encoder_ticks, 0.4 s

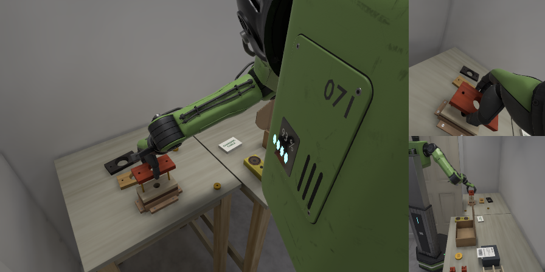R joints -31 47 118 -77 93, 303 -429 147, 3 -1 -100, 43 -90 3, 55, tips 15 11 124, 21 80 126, 4 81 125, -12 81 122. Torso joints 934. Base. Camera 214 121 686, -11 -78 -62, -99 15 -2
1691,2580,3392,1169,3111,55,15,11,124,21,80,126,4,81,125,-12,81,122,934,0,0,2048

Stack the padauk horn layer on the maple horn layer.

1707,2561,3378,1164,3087,40,16,35,120,21,65,124,5,74,124,-12,77,122,934,0,0,2048
